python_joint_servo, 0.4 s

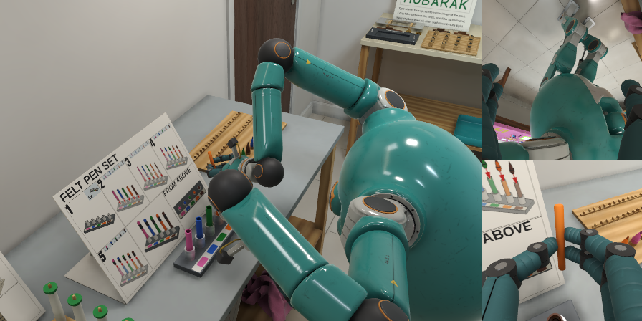R joints 148 26 -115 117 -109 103 60, 510 -76 138, 76 -51 -40, -55 -84 3, 4, tips 0 -12 146, 12 9 146, -12 9 147. L joints 122 120 -73 131 -39 104 -8, 248 320 210, -34 -24 -91, 60 -80 -1, 126, tips 0 75 145, 12 -74 147, -12 -74 147. Torso joints 374. Base. Camera 152 947 888, 22 -80 -56, -96 -27 0
right.servo_j([2.579, 0.451, -2.002, 2.049, -1.911, 1.805, 1.055])
right.gripper.move(0.004)
right.move_thumb(0.000, -0.012, 0.146)
right.move_index(0.012, 0.009, 0.146)
right.move_middle(-0.012, 0.009, 0.147)
left.servo_j([2.132, 2.100, -1.268, 2.280, -0.680, 1.810, -0.142])
left.gripper.move(0.126)
left.move_thumb(0.000, 0.075, 0.145)
left.move_index(0.012, -0.074, 0.147)
left.move_middle(-0.012, -0.074, 0.147)
torso.move(0.374)
base.move(0.000, 0.000, 0.000)

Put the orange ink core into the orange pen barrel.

right.servo_j([2.719, -0.042, -2.140, 1.719, -1.638, 1.914, 1.164])
right.gripper.move(0.000)
right.move_thumb(0.000, 0.003, 0.139)
right.move_index(0.012, 0.000, 0.143)
right.move_middle(-0.012, -0.001, 0.143)
left.servo_j([2.132, 2.099, -1.269, 2.280, -0.679, 1.809, -0.142])
